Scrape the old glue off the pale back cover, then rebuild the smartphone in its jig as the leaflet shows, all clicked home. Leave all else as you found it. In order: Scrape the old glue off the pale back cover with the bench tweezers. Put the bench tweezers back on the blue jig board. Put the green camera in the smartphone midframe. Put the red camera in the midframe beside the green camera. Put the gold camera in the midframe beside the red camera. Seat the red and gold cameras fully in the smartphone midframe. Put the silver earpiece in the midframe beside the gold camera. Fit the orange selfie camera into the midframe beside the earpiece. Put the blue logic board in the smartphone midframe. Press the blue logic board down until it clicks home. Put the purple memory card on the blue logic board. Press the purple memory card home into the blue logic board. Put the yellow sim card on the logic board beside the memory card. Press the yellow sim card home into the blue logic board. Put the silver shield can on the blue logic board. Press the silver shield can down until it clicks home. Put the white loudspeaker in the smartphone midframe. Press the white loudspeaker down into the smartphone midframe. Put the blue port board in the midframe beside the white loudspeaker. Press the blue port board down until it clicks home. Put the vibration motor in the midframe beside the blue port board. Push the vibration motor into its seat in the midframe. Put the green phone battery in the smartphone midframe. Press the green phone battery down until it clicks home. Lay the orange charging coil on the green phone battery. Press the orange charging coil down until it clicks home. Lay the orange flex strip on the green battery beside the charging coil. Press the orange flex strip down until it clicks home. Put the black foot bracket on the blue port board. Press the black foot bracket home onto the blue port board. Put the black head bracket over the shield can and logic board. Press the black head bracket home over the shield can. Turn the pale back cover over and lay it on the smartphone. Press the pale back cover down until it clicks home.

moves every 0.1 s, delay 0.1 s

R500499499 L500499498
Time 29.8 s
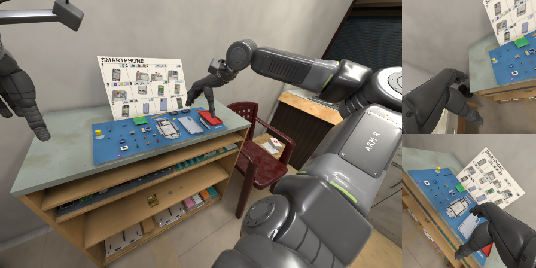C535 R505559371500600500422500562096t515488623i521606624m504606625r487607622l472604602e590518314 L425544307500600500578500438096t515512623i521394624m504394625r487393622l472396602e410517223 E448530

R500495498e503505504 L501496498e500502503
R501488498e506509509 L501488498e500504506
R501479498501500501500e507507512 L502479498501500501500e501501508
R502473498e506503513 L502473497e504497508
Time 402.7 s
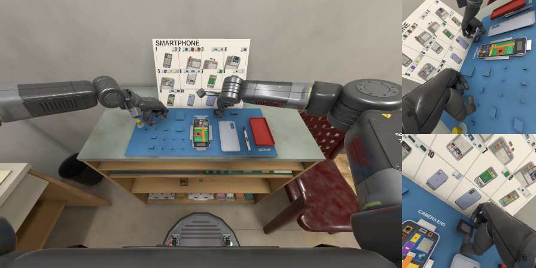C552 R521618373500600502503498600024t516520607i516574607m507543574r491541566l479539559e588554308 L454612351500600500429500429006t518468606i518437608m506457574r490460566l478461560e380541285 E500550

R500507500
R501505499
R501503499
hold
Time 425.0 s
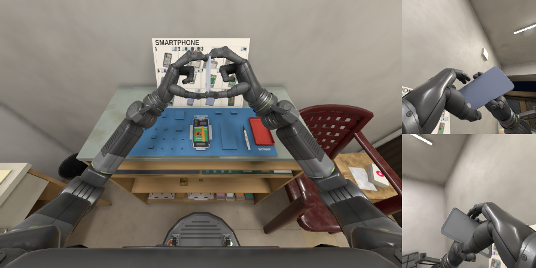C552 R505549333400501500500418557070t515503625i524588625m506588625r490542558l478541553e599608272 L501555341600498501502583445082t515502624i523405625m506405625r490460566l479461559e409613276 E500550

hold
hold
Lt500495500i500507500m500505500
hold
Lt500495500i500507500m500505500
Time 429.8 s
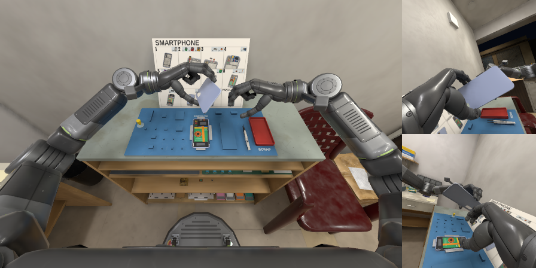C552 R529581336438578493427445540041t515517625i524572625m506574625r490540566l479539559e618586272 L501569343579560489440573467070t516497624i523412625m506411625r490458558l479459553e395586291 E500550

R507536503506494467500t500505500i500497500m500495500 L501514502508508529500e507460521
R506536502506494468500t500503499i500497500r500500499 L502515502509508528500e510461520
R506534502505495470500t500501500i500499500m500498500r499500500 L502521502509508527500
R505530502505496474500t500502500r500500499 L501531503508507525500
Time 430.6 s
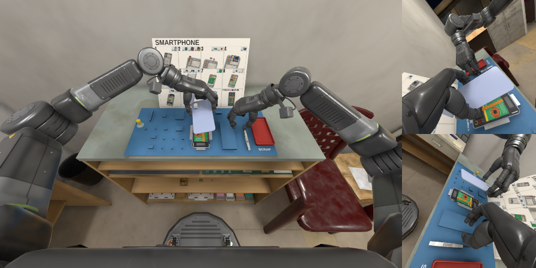C552 R536604338500600500404500526024t515527624i523566625m506566625r490540565l479539559e614577284 L500594346520598495402519494070t515496625i523411625m506411625r490458558l479459553e405565304 E500550

Rm500501500 L500543503505505515500
L499534502504503509500
L499526500502501504500
L499521500
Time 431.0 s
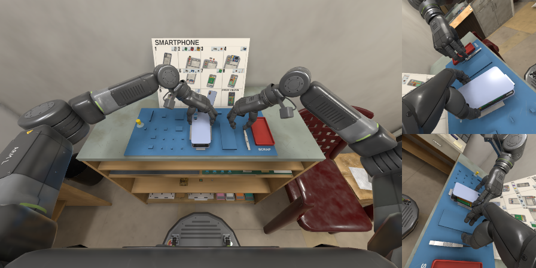C552 R536604338500600500403500526026t515526624i524567625m506568625r490540566l478539560e613577284 L499610348502600500400502500070t515496625i523411625m506411625r490458558l479459553e410566307 E500550

L499516499
L499508499500500500500
L499501499
hold
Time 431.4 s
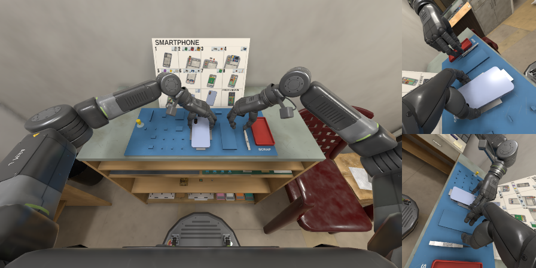C552 R536604338500600500403500526026t515526624i524567625m506568625r490540566l478539560e614577284 L499616348501600500400501500070t515496625i523411625m506411625r490458558l479459553e411570306 E500550

hold
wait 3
L500500500496500500500
L500501501493500499500
L500503501493500499500
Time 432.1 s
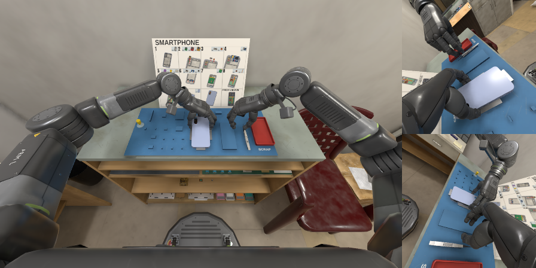C552 R536604338500600500403500526026t515526624i524567625m506568625r490540566l478539560e614577284 L499616348501600497400501500070t515496625i523411625m506411625r490458558l479459553e411570307 E500550

L500503501495500499500
L499502500
L499501499t500495500i500503500m500501500
Lt500498500i500501500
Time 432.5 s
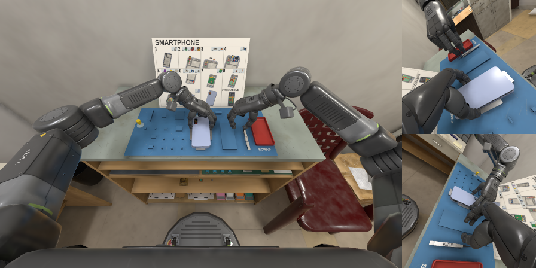C552 R536604338500600500403500526026t515526624i524567625m506568625r490540566l478539560e613577284 L499617349502600491400502500070t515497625i523411625m506411625r490458558l479459553e414571307 E500550

Lt500501500i500499500m500499500
Lt500502500i500499500m500498500
Lt500502500i500498500m500497500
Lt500502500i500497500m500497500
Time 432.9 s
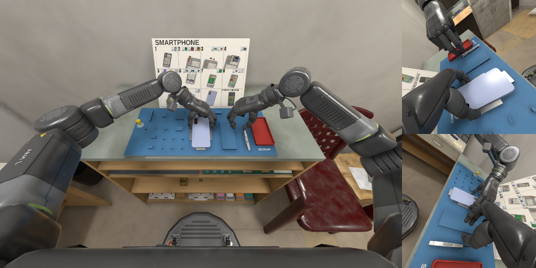C552 R536604338500600500403500526026t515526624i524567625m506568625r490540566l478539560e613577284 L499617349502600491400502500073t515498625i523410625m506410625r490458558l479459553e414571307 E500550

Lt500504500i500496500m500495500
Lt500505500m500494500
Lm500494501
hold
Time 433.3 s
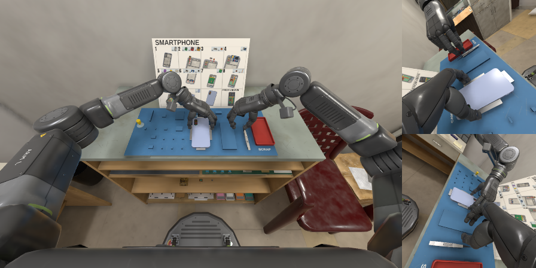C552 R536604338500600500403500526026t515526624i524567625m506568625r490540566l478539560e613577284 L499617349502600491400502500081t515502625i523406625m506406625r490458558l479459553e414571307 E500550

Lm500501500
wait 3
Lt500499501
hold
hold
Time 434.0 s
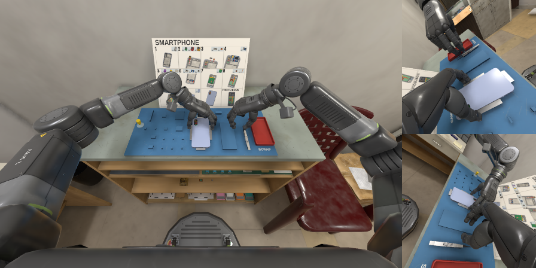C552 R536604338500600500403500526026t515526624i524567625m506568625r490540566l478539560e613577284 L499617349502600491400502500083t515504625i523406625m506405625r490458558l479459553e414571307 E500550

Lt500498500
Lt500498500
Lt500497500
R494501500 L500494499
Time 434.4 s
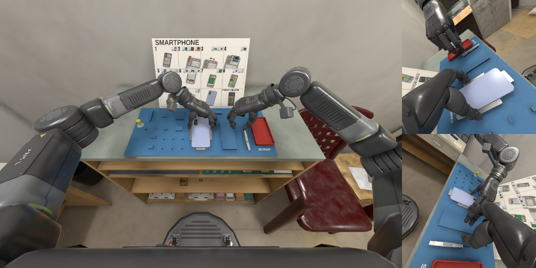C552 R536604338500600500403500526026t515526624i524567625m506568625r490540566l478539560e613577284 L499617349502600491400502500083t515504625i523406625m506405625r490458558l479459553e414571307 E500550

R484503501 L500483499t500497500
R471506502 L493477501501497500500t500500499i500496500m500497500r500501503l500501502
R460508504 L479479503502491501500t500502499r500501504l501502503e480485495
R454510505 L464487506502484501500e466485487
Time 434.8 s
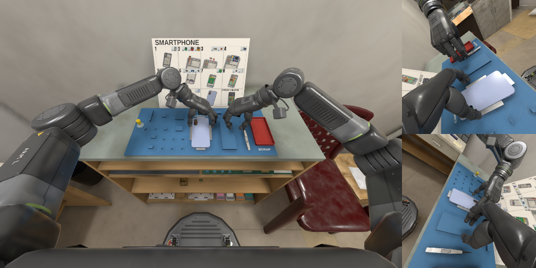C552 R531605339500600500403500526026t515526624i524567625m506568625r490540566l478539560e610578286 L498612349502600492400502499081t515501625i523405625m506405625r490459559l479460553e413569307 E500550

R451509505 L454493508503479501500r499500504l500501503e460490481
R451510505 L449497510503476502500e459493477
R453510505e466504521 L448499510504475502500r500500502l500500502
R460509504 L455500509503479502500r500500502l500500502
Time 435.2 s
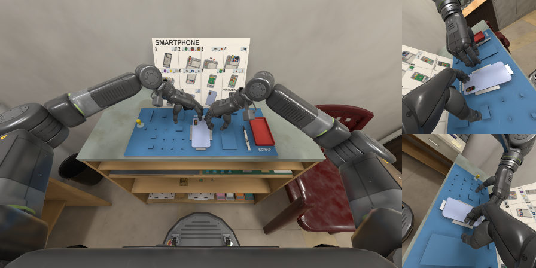C552 R513610341500600500403500526026t515526624i524567625m506568625r490540566l478539560e598582296 L482609352502600496404500473085t515503624i523402625m506403625r490460564l479461557e399564301 E500550

R468506503 L466502506502484501500
R480504502 L481503503501490501500
R491501501 L492501501
hold
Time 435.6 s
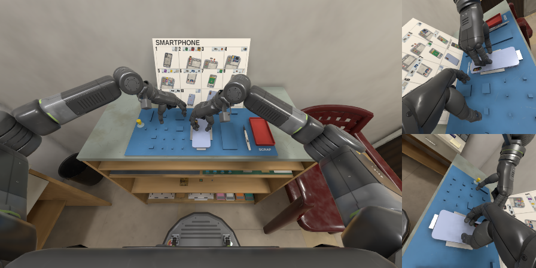C552 R499613343500600500403500526026t515526624i524567625m506568625r490540566l478539560e588583301 L468610356501600499413500451085t515503624i523402625m506403625r490460566l478462559e389563293 E500550

hold
hold
hold
hold
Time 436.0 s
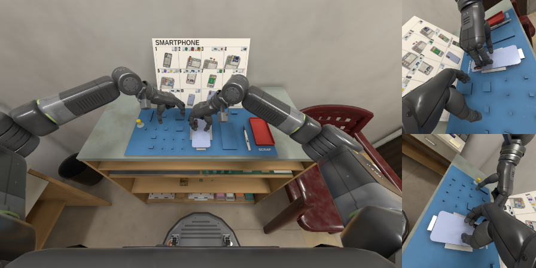C552 R499613343500600500403500526026t515526624i524567625m506568625r490540566l478539560e587583301 L467610356500600500413500450085t515503624i523402625m506403625r490460566l478462559e389563293 E500550

hold
hold
L501499499
R502499499 L502499499
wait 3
R500505499
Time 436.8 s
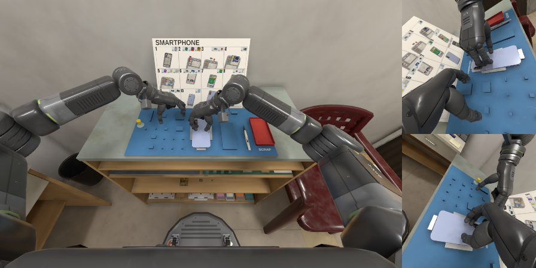C552 R499613343500600500403500526026t515526624i524567625m506568625r490540566l478539560e588583301 L468610356500600500413500450085t515503624i523402625m506403625r490460566l478461559e389563293 E500550

R500510499
R501513498
R501510499
R501509499
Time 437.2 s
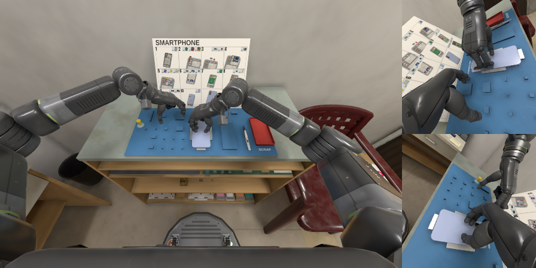C552 R499616344500600501403500526026t515526624i524567625m506568625r490540566l478539560e588585301 L468610356500600500413500450085t515503624i523402625m506403625r490460566l478461559e389563293 E500550

Ri499501500
hold
R501508499499500500500
hold
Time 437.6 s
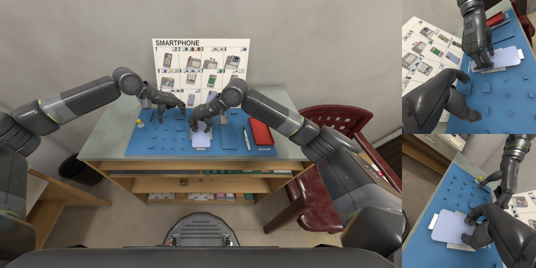C552 R499616344500600500403500526026t515526624i523567625m506568625r490540566l478539560e587585301 L468610356500600500413500450085t515503624i523402625m506403625r490460566l478461559e389563294 E500550

R501506499t500505499i500499500m500498499r500500498l501500499
R501497499t500506499i500498500r500500497l501500497
R504486498
R514475496m500499500r500500497l501500497
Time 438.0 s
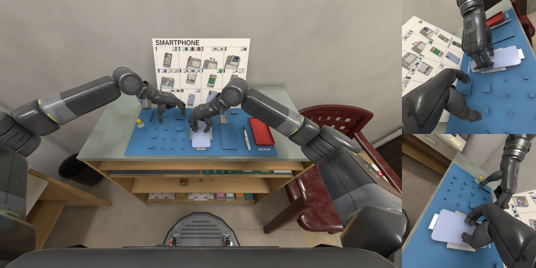C552 R499616343501600499403501526021t515530623i523566625m506566624r490540564l479539558e587584301 L468610356500600500413500450085t515503624i523402625m506403625r490460566l478461559e389563294 E500550

R527471493t500496501i500502500m500502501r500500502l500500502
R540473489t500495501m500502501r500500502l500500502
R548478487l500500503
R552480487r500500501
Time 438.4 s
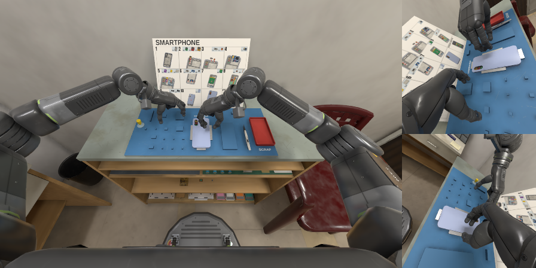C552 R510605341500600500403500526025t515528624i523567625m506567625r490540565l479539559e595580298 L468610356500600500413500450085t515503624i523402625m506403625r490460566l478461559e389563293 E500550

R553480487r500500501
R551480488
R549481488e533485473
R541484489
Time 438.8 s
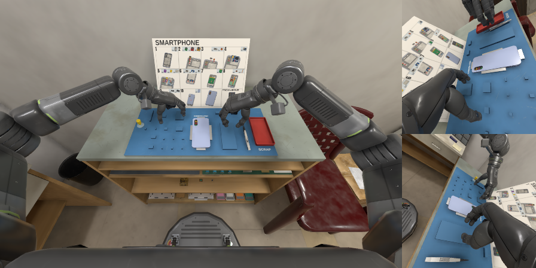C552 R530598336500600500403500526026t515527624i523568625m506567625r490540566l479539560e610576288 L468610356500600500413500450085t515503624i523402625m506403625r490460566l478461559e389563293 E500550

R532487491
R517493495
hold
R500499500
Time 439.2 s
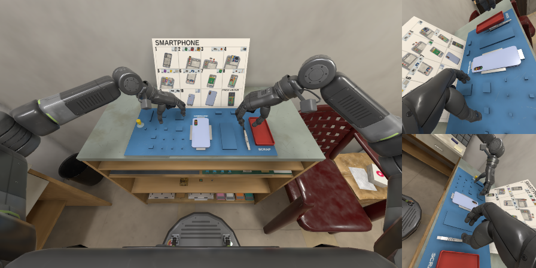C552 R541594333500600500403500526026t515527624i523568625m506567625r490540566l479539560e618572281 L468610356500600500413500450085t515503624i523402625m506403625r490460566l478461559e388563294 E500550

hold
hold
hold
hold
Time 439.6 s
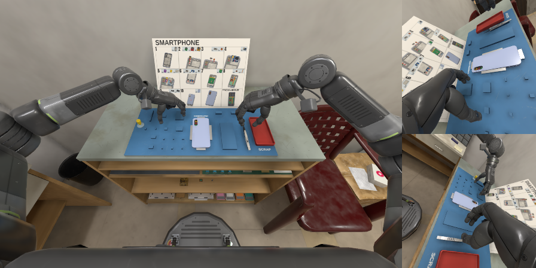C552 R541594333500600500403500526026t515527624i523568625m506567625r490540566l479539560e618572281 L468610356500600500413500450085t515503624i523402625m506403625r490460566l478461559e389563293 E500550

hold
R499499499
hold
hold
